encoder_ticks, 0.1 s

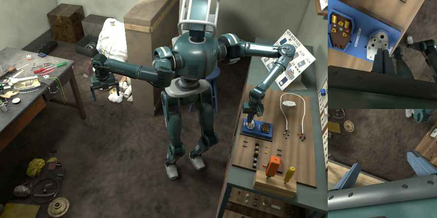R joints 113 13 70 107 65 97 54, 164 -571 345, 0 0 -100, 0 100 0, 110. L joints 103 49 -125 118 -94 64 39, 387 209 89, 1 -1 -100, -48 -88 0, 2. Torso joints 434. Base. Camera 1252 -659 1253, -68 25 -69, 35 94 0
3329,2200,2843,3263,2784,3149,2667,110,3224,2605,630,3392,976,2773,2492,2,434,0,0,2048

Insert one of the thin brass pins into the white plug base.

3328,2200,2842,3263,2784,3149,2668,110,3213,2602,627,3387,966,2765,2494,0,434,0,0,2048
